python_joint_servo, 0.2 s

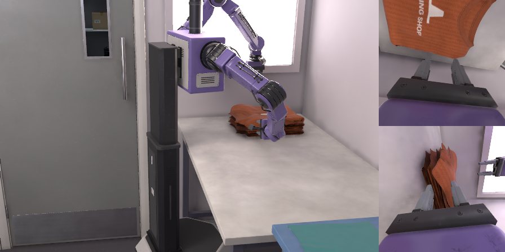R joints 45 65 81 107 18 -38 -48, 359 -101 72, 18 96 -22, 4 21 98, 44. L joints 150 -8 6 111 17 -44 96, 469 182 231, 0 1 -100, -98 19 0, 50. Torso joints 836. Base. Camera -668 -1877 744, 33 89 -31, 94 -34 1
right.servo_j([0.782, 1.140, 1.412, 1.861, 0.313, -0.666, -0.841])
right.gripper.move(0.044)
left.servo_j([2.613, -0.138, 0.109, 1.937, 0.293, -0.773, 1.671])
left.gripper.move(0.050)
torso.move(0.836)
base.move(0.000, 0.000, 0.000)

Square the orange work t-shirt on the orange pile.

right.servo_j([0.784, 1.122, 1.412, 1.857, 0.311, -0.649, -0.846])
